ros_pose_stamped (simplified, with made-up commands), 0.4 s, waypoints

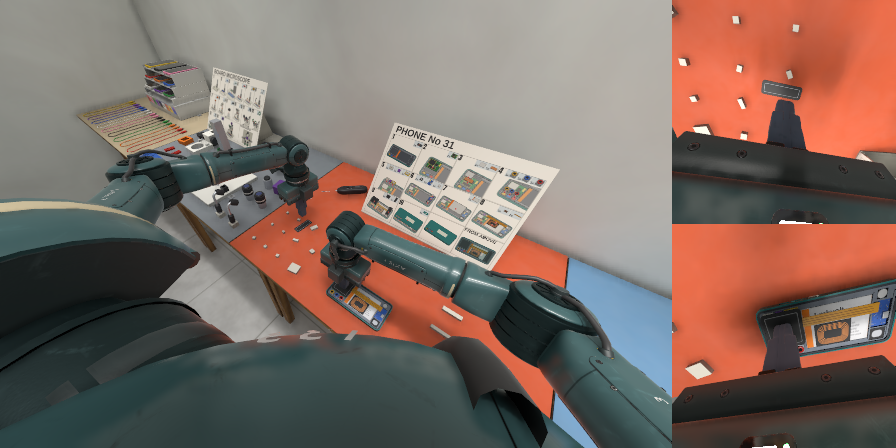R 364 156 24, 1 0 -100, -16 -99 0, 0. L 503 376 64, 0 0 -100, 96 -29 0, 0. Base. Head 28 47. Camera 99 38 559, 60 32 -73, 47 -88 0
right_pose: {position: {x: 0.3644, y: 0.1562, z: 0.0238}, orientation: {x: 0.997, y: -0.079, z: 0.006, w: 0.001}}
right_gripper: {position: 0.0000}
left_pose: {position: {x: 0.5027, y: 0.3759, z: 0.0640}, orientation: {x: -0.802, y: -0.598, z: 0.001, w: 0.002}}
left_gripper: {position: 0.0000}
base: {forward: 0.0000, left: 0.0000, turn_left: 0.000}
head: {pan: 0.494, tilt: 0.820}

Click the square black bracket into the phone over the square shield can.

right_pose: {position: {x: 0.3636, y: 0.1558, z: 0.0111}, orientation: {x: 0.997, y: -0.080, z: 0.006, w: -0.001}}
left_pose: {position: {x: 0.5027, y: 0.3760, z: 0.0639}, orientation: {x: -0.802, y: -0.598, z: 0.001, w: 0.002}}
base: {forward: 0.0000, left: -0.0003, turn_left: 0.001}
